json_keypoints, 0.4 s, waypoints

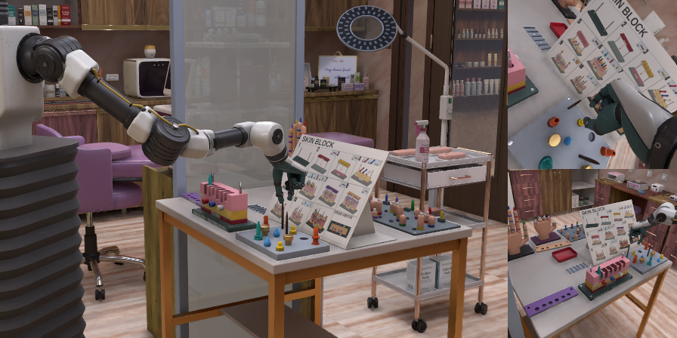R 467 -606 122, 0 0 -100, 97 -26 0, 12, tips 15 28 124, 15 67 125, 6 43 74, -10 41 66, -21 39 60. Base. Camera -1363 -1357 588, 89 41 -19, 42 -91 0
{"arm": {"points": [466.6, -606.4, 242.4, 451.2, -601.7, 122.4, 482.3, -610.0, 122.4], "thumb": [14.7, 27.8, 124.4], "index": [15.1, 66.6, 125.3], "middle": [6.2, 43.3, 74.0], "ring": [-10.0, 40.6, 65.8], "little": [-21.1, 38.7, 59.9]}, "base": [0.0, 0.0, 0.000]}

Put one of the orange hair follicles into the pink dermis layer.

{"arm": {"points": [391.6, -717.1, 219.7, 379.8, -705.6, 99.8, 403.0, -727.5, 99.6], "thumb": [14.9, 27.5, 124.7], "index": [14.9, 66.5, 125.2], "middle": [5.8, 43.2, 73.3], "ring": [-10.0, 40.7, 65.7], "little": [-20.7, 38.6, 60.0]}, "base": [0.1, 0.0, 0.000]}
